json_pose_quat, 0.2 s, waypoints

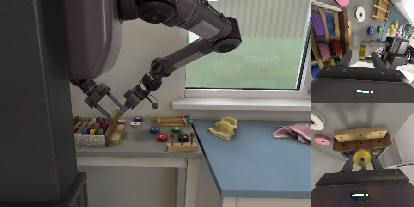R 447 -68 108, 1 70 -71, -100 2 0, 51. L 448 -45 123, -2 -71 -71, -1 -71 71, 62. Camera -468 -228 411, 96 0 -27, 0 -100 1
{"right": {"position": [0.447, -0.068, 0.108], "rotation": [0.270, -0.648, 0.660, 0.267], "gripper": 0.051}, "left": {"position": [0.448, -0.045, 0.123], "rotation": [0.383, 0.924, -0.007, -0.006], "gripper": 0.062}}

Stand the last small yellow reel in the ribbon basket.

{"right": {"position": [0.447, -0.069, 0.108], "gripper": 0.041}, "left": {"position": [0.448, -0.054, 0.115], "rotation": [0.384, 0.923, -0.008, -0.003], "gripper": 0.037}}
